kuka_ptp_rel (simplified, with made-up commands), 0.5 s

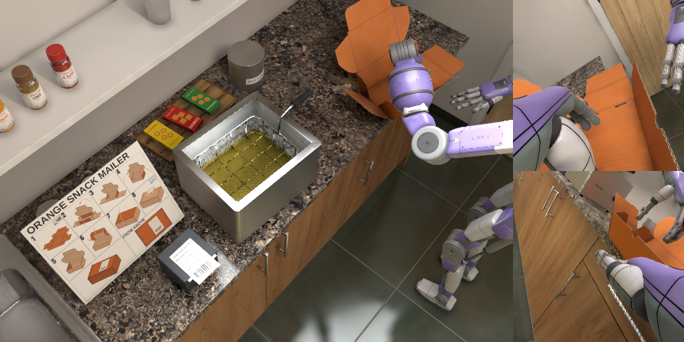R joints -21 29 -7 132 43 -52 -29, 255 -117 894, 15 15 -98, 67 72 21, 28, tips 55 104 74, 27 140 101, 4 153 102, -18 145 98. L joints 57 26 -44 88 75 -79 -38, 468 43 1016, 0 -1 -100, -16 99 -1, 84, tips 15 2 124, 21 -96 126, 4 -98 125, -13 -98 121. Torso joints 536. Base. Camera 24 1225 2234, 38 -40 -83, -73 -68 -1

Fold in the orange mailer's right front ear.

R: PTP_REL {A1 8.89, A2 -1.02, A3 -3.03, A4 -8.36, A5 1.54, A6 -0.07, A7 -0.74}
R: GRIP(28.4)
L: PTP_REL {A1 -6.22, A2 -1.36, A3 -2.05, A4 -4.73, A5 -3.10, A6 7.18, A7 -5.97}
L: GRIP(80.7)
L: SET_thumb({thumb_x 0.0, thumb_y -1.0, thumb_z -0.9})
L: SET_index({index_x -0.1, index_y 1.9, index_z -0.9})
L: SET_middle({middle_x 0.0, middle_y 3.8, middle_z -0.8})
